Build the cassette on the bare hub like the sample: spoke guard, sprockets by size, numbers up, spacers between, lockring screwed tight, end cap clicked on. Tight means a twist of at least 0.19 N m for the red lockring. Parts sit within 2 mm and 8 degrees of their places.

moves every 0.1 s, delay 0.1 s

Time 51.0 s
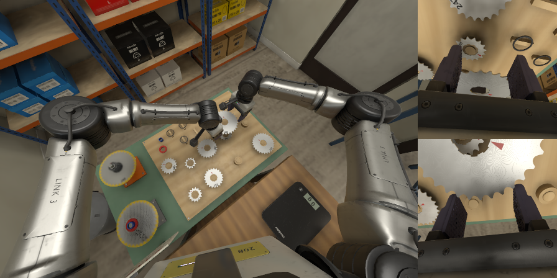C569 R531643340488599490436500577063e606582304 L504644317512599511435499576062e426570287

R448477483499493501500 L459477482501494498500e455481482
R447477483499494502500 L459477483501495499500e457481480
R448477483499494502500 L459476483500495499500e458482477
R450478484499494501500 L461477484500495499500e459484475
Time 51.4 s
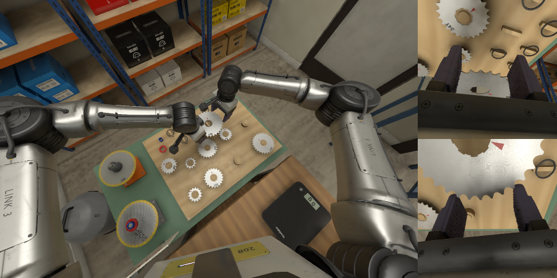C569 R512634334489599488430500571063e593579310 L486634309511599513429499570062e408561280

R452479484500494501500 L463479485500495499500e462486474
R461483486500495501500 L470483488500496499500
R471488489 L480487492501497499500
R484494493499498501500 L491493497
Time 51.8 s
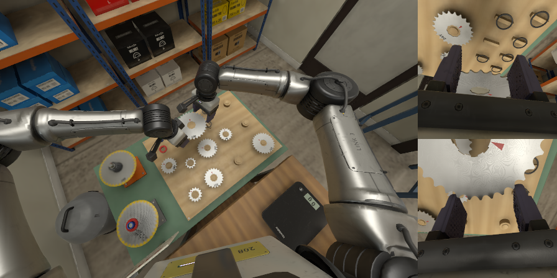C569 R494626329489599488425500566063e578576314 L471626302510599513424500565063e393556270

L499496500
hold
hold
hold
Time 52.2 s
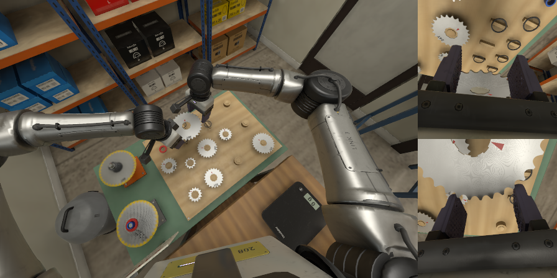C569 R491625328490599488424500564063e575575314 L468625301510599513423499564063e390555268

B500500501
B500501503
B499502505
R496499497 B498503508
B498503510
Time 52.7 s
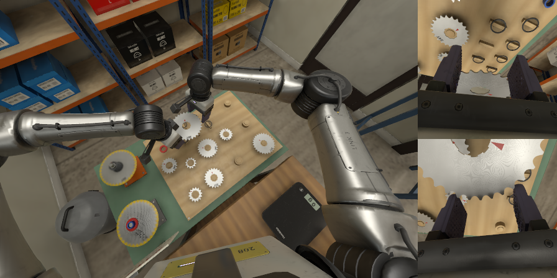C569 R491625328490599488423500564063e575575314 L468625301510599513423499564063e390555268

B498504513
B498505514
B498506516
B498507517
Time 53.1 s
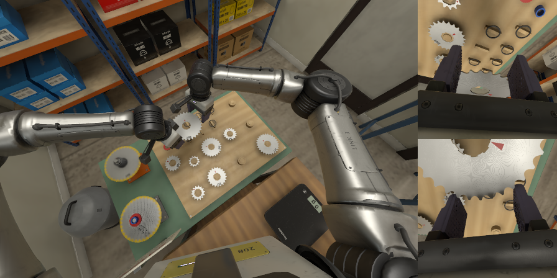C569 R491624328490599488423500564063e575575314 L468625301510599513423499564063e390555268

B497507518
B497506518
B498506517
B498506516
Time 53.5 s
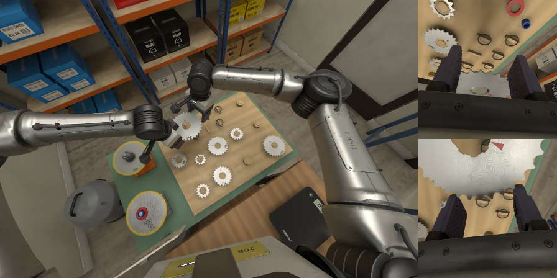C569 R491624328490599488423500564063e575575314 L468625301510599513423499564063e390555268

B498506515
B498505514
B499505512
B499504509
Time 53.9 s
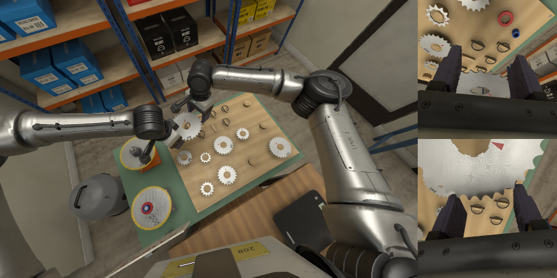C569 R491624328490599488423500564063e575575314 L468625301510599513423499564063e390555268

B499503507
hold
B500501503
B499502505
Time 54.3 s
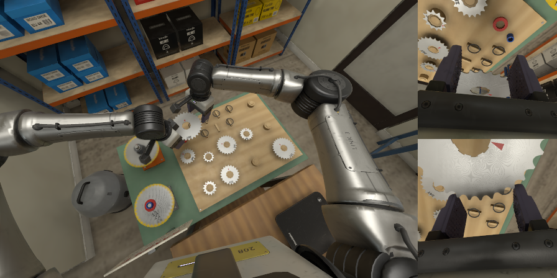C569 R491625328490599488423500564063e575575314 L468625301510599513423499564063e390555268

B499503508
B500502506
hold
hold
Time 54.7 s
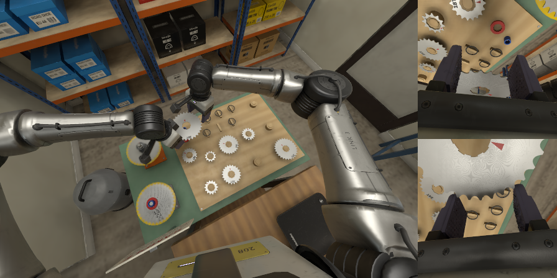C569 R491625328489599487423500564063e575575314 L468625301510599513423499564063e390555268

hold
hold
hold
hold
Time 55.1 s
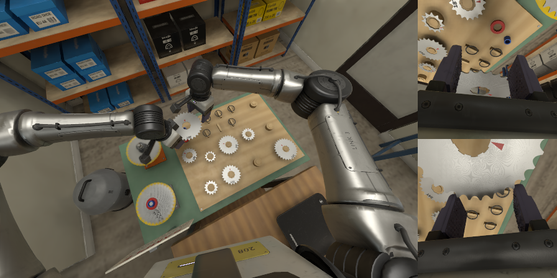C569 R491624328490599488423500564063e575575314 L468625301510599513423499564063e390555268

hold
hold
hold
R488500495499499501500 L495499499501499499500
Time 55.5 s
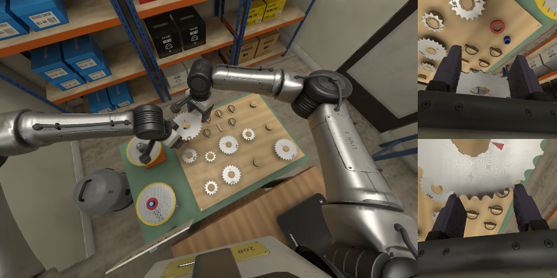C569 R491624328490599488423500564063e575575314 L468625301510599513423499564063e390555268

R479501492499498501500 L486499495501498499500
R465502487499496501500 L474500490500497499500
R456502485499495501500 L465501487500496499500
R450502483500494501500 L460502485501495499500
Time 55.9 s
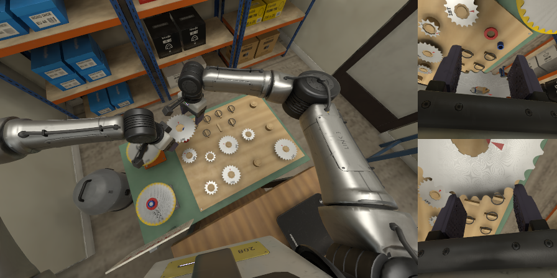C569 R482625325490599487421500561063e569576314 L460625297510599513421500561063e385555263

R447502482500494501500 L458502483501494500500e468501461
R447503481500494501500 L457501483501494500500e470500458
R447502482499494501500 L457501483501494499500e471503454
R447502482499494501500 L457502483501494499500e473504452
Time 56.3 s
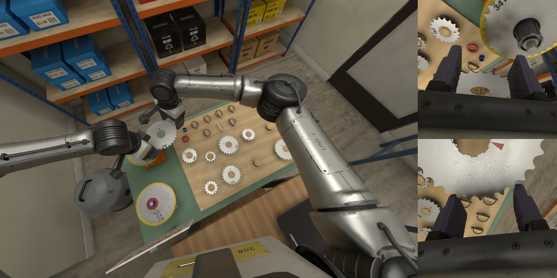C569 R463626319491599486416500555063e550577313 L443626290508599514416499554063e372556247

R448502481500494501500 L458502483501494499500
R453504483500494501500 L463503486501495500500
R461506485500495501500 L469505488501496500500
R475510490 L482509494
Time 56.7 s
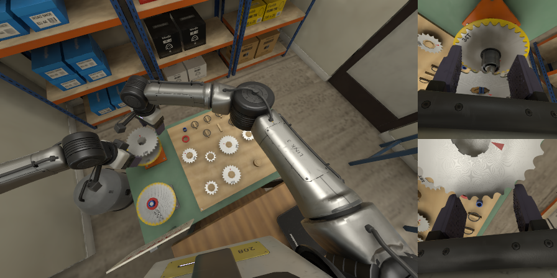C569 R444628313493599485412500548063e530578307 L427628282507599515412500548062e363559228

R488514494e488506493 L494514499501499499500
R496517497e496506497 L501516502
R498515497 L502515503
R497509496499500501500 L501509502
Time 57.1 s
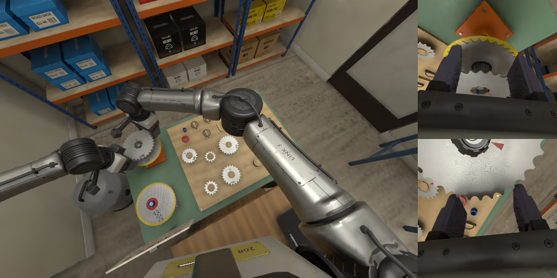C569 R440633312493599486412500547063e523580303 L423634281508599515411500546062e361561223

hold
hold
R498500497
hold
hold
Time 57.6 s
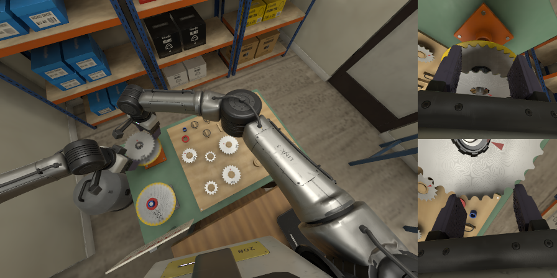C569 R440635312492599485412500547063e523581303 L423635281507599515411500546062e361563223

R498502496 L502500502
R498504496 L502502502
R498505496 L502504502
R498504497 L502504502
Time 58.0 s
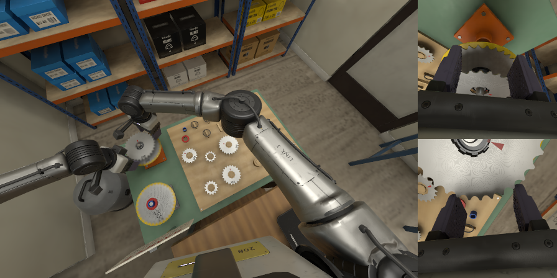C569 R440636312492599485412500547063e523581303 L423636281507599515411500546062e361563224

R498504497 L502503503
R498505497 L502503503
hold
hold
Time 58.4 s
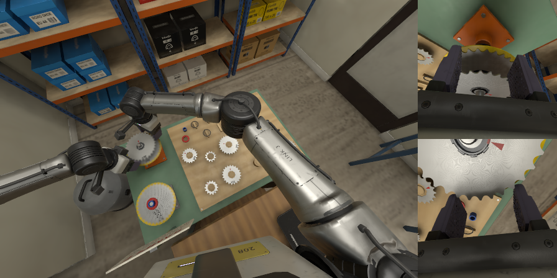C569 R440638312492599485412500547063e523582302 L423638281508599515411500546063e361563224

hold
R498504497 L502505503
R498509497 L502510502
R498513497 L502512502
R498512497 L502510503e501501505
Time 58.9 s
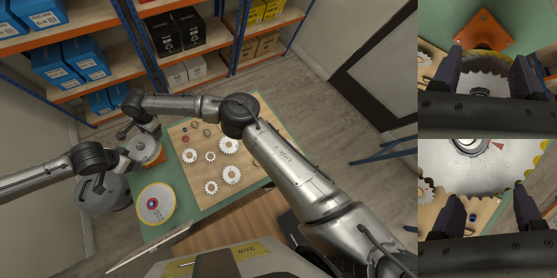C569 R440640312492599485412500547063e523584302 L423640281507599515411500546063e362565225

R498508497 L502507503
L502502502
R500500499 L501499500
R501499502 L500499498
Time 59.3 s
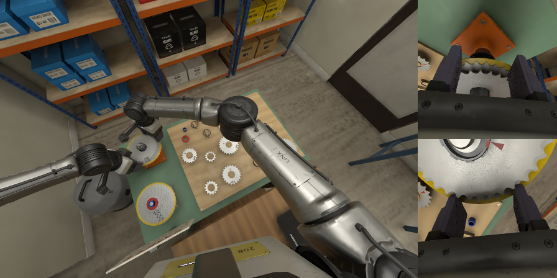C569 R440643312492599485412500547063e522586301 L423643281508599515411500546063e362565226

R502499504 L498499496
R503499506 L497499495
L498499496
hold
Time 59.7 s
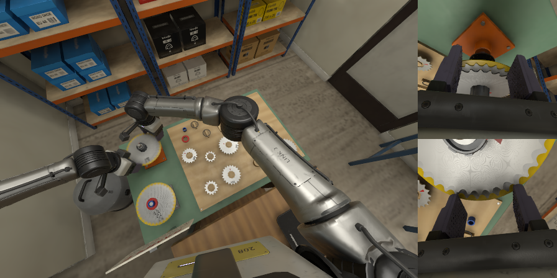C569 R440643313492599485412500547062e523586302 L422643279508598516411500546062e361565224

hold
hold
R500493500 L500493500
R500485500 L500485500
R500477500 L500477500
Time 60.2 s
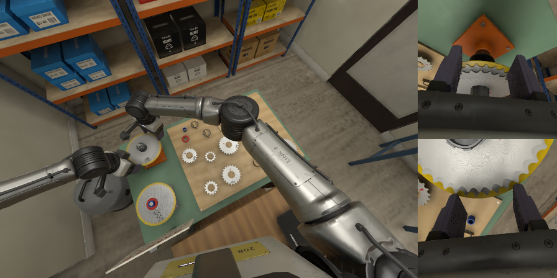C569 R440642314492598485412500547062e523585302 L422642279508598516411500546062e361565223

R500473500 L500473500
R500470500 L500470500
R500470500e502481504 L500471500
R500475500 L500475501
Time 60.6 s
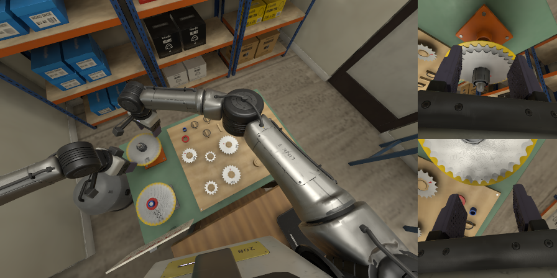C569 R440631314492599485412500547062e524580304 L422632279508598516411500546062e360562220

R500481501 L500481500
R501489500 L500489500
hold
R500500500
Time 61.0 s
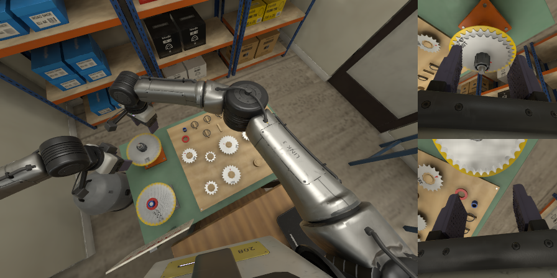C569 R441623314492599485412500547062e524575305 L422623279508598516411500546062e360559218

hold
B500499499
B502492489
B506479471
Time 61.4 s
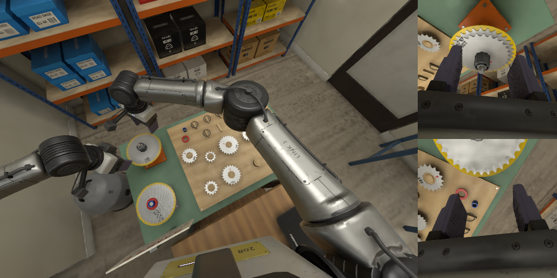C569 R440623314492598485412500547062e524575304 L422623279508598516411500546062e360559218

L503500502 B509466454
B512459446
B513463450
B510474464
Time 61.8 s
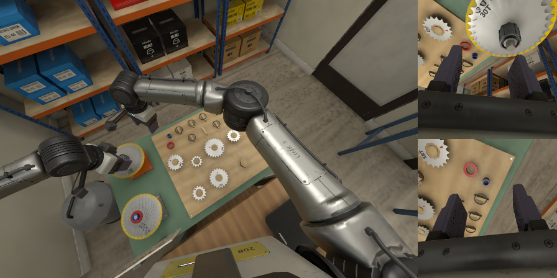C569 R441623314492599485412500547062e524575304 L423623279508598516411500547062e360559218

hold
hold
hold
hold
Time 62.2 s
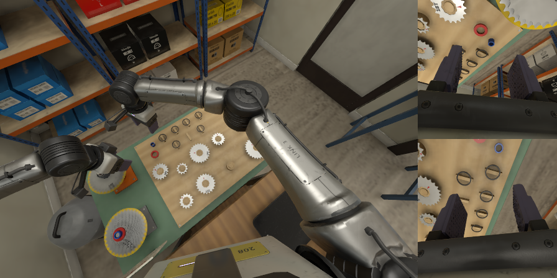C569 R441623314492598485412500547062e524575304 L423623279508598516411500546062e360559218

hold
hold
hold
R501500500 L500501501500499500500
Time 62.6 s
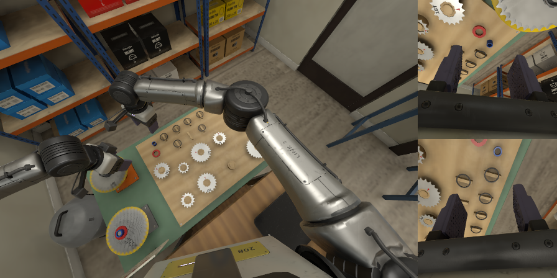C569 R441623314492599485412500547062e524575304 L422623279508598516411500546062e360559218

R509500500 L507506505499495500500
R519500501 L513512510499490501500
R532500501 L519517515498486501500
R542499502 L522520518497483501500
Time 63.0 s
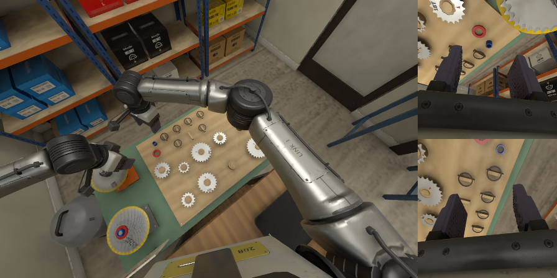C569 R444623314492599485412500547062e528575306 L425626281506599515408500540062e361560223

R549499501 L523521519497482500500
R552499501e552498513 L523521519497481500500
R553500501 L523521518497481500500
R552500501 L523521518497482501500e523508539
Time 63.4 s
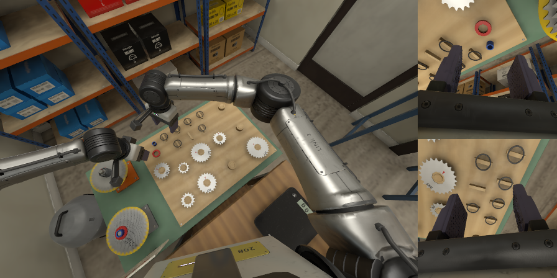C569 R463623314492599485412499547062e548576312 L434634288502599512401500516062e368562240

R552500501 L523521518498482500500
R552499501 L523521519498482500503
R553499501 L523522518497481500500
R552499501 L523521518497481499500
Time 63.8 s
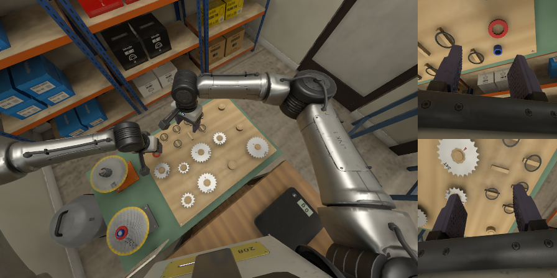C569 R484623315491599485412499547062e569576314 L443643296499600509401500490062e377567254

R550500501e549497492 L523521518498482499500
R546500501e544495491 L523521518498482499500
R537499501 L523521518497482499500
R527500501 L523521518497482499500
